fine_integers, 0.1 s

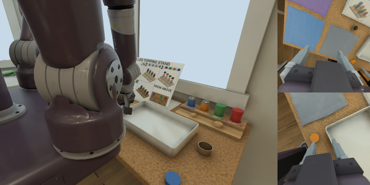R 282 32 95, 13 47 -87, 96 -26 0, 56. L 361 433 246, 8 2 -100, 18 -98 0, 94. Base. Camera -31 -401 393, 67 65 -37, 70 -71 2
28221,3237,9457,-22069,-16823,-5720,5579,36067,43280,24554,-31165,-2788,-1325,9400,0,0,0

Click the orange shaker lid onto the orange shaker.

25352,5514,7885,-20987,-17798,-5495,5579,36094,43317,24544,-31165,-2788,-1327,9400,0,1,2
